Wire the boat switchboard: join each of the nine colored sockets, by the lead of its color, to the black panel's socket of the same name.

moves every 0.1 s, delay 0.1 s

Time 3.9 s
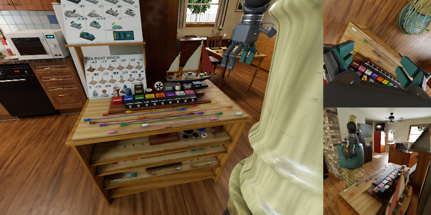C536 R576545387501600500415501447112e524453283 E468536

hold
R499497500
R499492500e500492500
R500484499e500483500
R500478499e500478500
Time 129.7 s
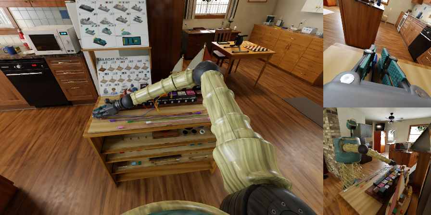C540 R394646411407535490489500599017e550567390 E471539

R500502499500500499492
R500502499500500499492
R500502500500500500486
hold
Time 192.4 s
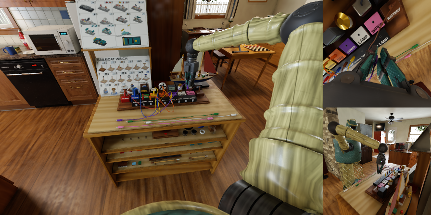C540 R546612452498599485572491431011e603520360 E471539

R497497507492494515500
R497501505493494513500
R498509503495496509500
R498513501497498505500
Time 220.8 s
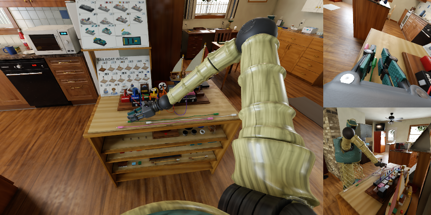C540 R453643398408538490489499599017e582531375 E471539

R498512501499502502500
R498507500
R500502499
hold
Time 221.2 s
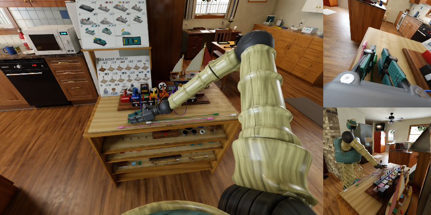C540 R453646398407535492492500600017e583536377 E471539

hold
R500501499500500500491
R500501499500500499491
R500501500500500499485
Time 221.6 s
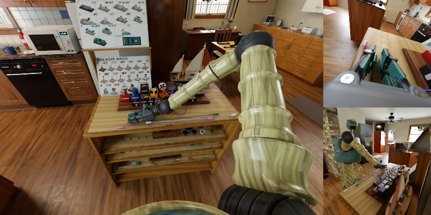C540 R453646398407535493492500600011e583536377 E471539

hold
hold
hold
R499493500499501498500
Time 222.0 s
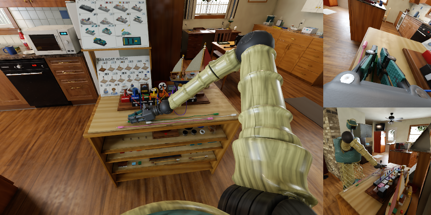C540 R453646398407535492492500600011e583536377 E471539

R499484501499501496500
R499480503499502491500
R498480505498503487500
R497481508497504484500
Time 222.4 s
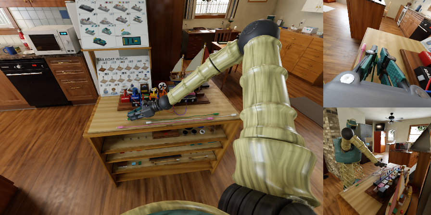C540 R453639400411546494495503600011e578522373 E471539

R497481511496504483500
R497480513496505482500e437438471
R497480515497505482500e435445468
R498479518497505482500e431452465
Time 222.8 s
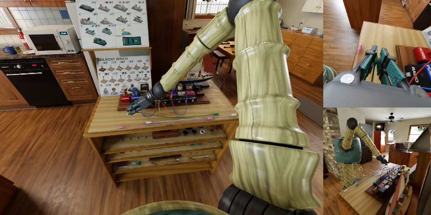C540 R452631406425566497504509600011e554497361 E471539

R497480519497505482500e428460464
R497480521497505481500e430469465
R497480522497505481500e435479468
R497481523497505482500e436487471
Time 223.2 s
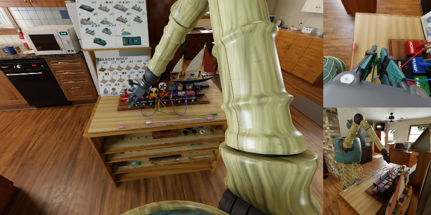C540 R452622415444583498514512598011e526484347 E471539

R497483523497505482500e431495472
R497484523497505482500e430503474
R497485522497505482500
R497486522496505482500
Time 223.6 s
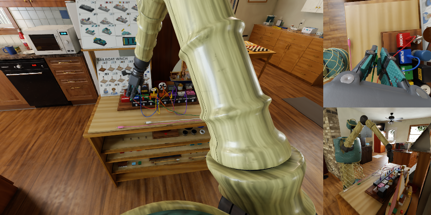C540 R451616423464593497523512597011e505483339 E471539

R498488522496505482500
R498490521497504482500
R498491520497504482500
R497494518497505482500
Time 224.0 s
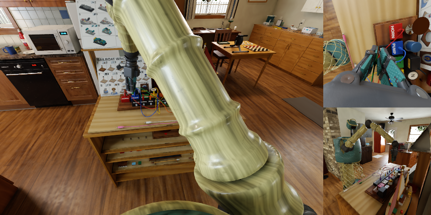C540 R450610433492599493533509594011e478495334 E471539

R498497516497505482500e473531509
R499500514496505482500e483530514
R500502513496505482500e485532515
R500506510497504483500e481535513
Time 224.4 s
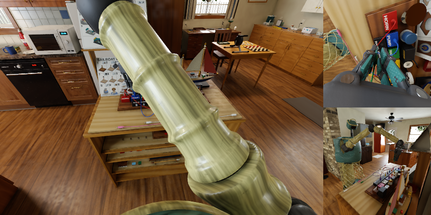C540 R449609440517598487542504591011e469508339 E471539

R499510507498504485500e482533511
R499516503498503490500e493524511
R500518501499501495500e502513512
R501512501e505504507
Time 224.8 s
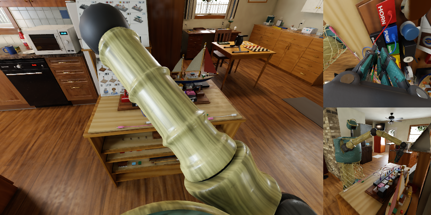C540 R449614442531594484546500589011e465517343 E471539

R500504500
R500500499
hold
hold
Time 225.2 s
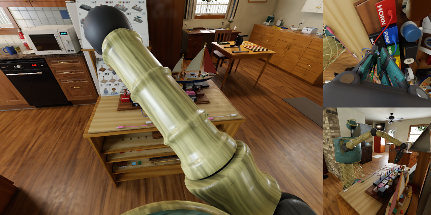C540 R449616442532593484546500589011e466518345 E471539

hold
hold
hold
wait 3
R499507500
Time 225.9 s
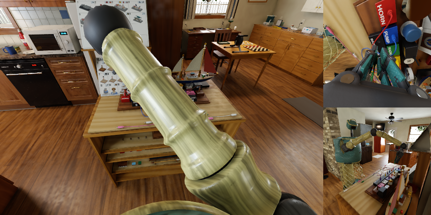C540 R449616442532594484546500589011e466518345 E471539

R498515501
R498523502501500500500
R498525503
R499524501501500500500
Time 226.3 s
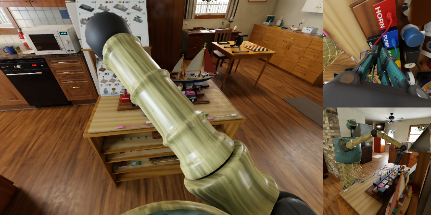C540 R449623443532594484546499589011e465521346 E471539

R499519501
R499514500
R500511499
R500508499
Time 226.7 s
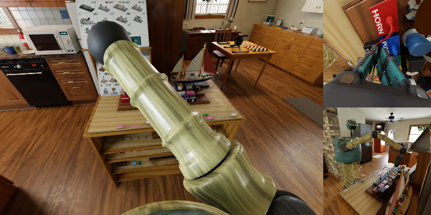C540 R448632443532594485546499589011e464526348 E471539

R500507500
R500505500
hold
R500503500501500501500
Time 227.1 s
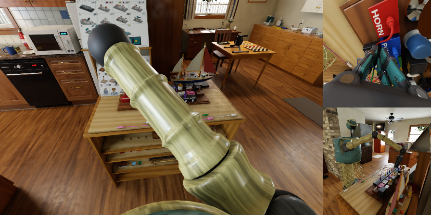C540 R448633443532594485546499589011e464527349 E471539

hold
hold
R500505500
R500507500
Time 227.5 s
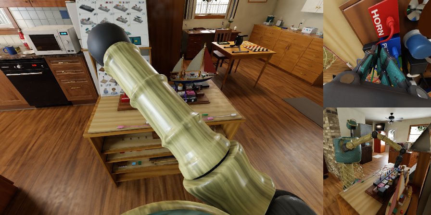C540 R448633443532594485546498589011e464527348 E471539

R500508500501500503500
R500508500502500505500
R500507500503500507500
R499504500504500508500
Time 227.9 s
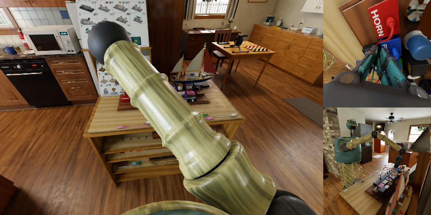C540 R448634443527595487546499589011e465524348 E471539

hold
hold
R499505500500500501500
hold
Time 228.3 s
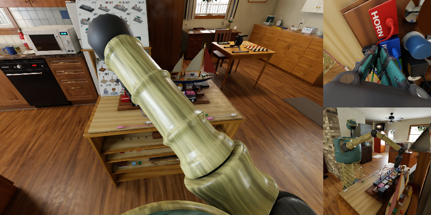C540 R449634443524597489546499589011e466522347 E471539

hold
R500501500
R500498500
hold
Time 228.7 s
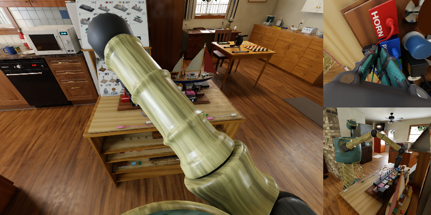C540 R449634443523597490546499589011e466521347 E471539

R499497500
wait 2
R499498500500500500510
R499499500500500500508
hold
